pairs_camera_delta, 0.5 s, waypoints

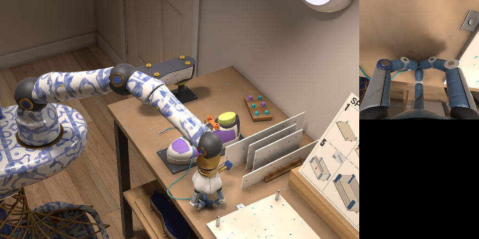R 81 266 1715, -1 77 64, 19 63 -75, 6, tips 0 -11 132, 9 4 133, -10 6 132. Base. Camera 1313, 2 -76 -65

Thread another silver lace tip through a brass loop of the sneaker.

position x=+0 y=+0 z=+0 grip=+13 thumb thumb_x=+0 thumb_y=-7 thumb_z=+1 index index_x=+6 index_y=+4 index_z=+0 middle middle_x=-5 middle_y=+3 middle_z=+0
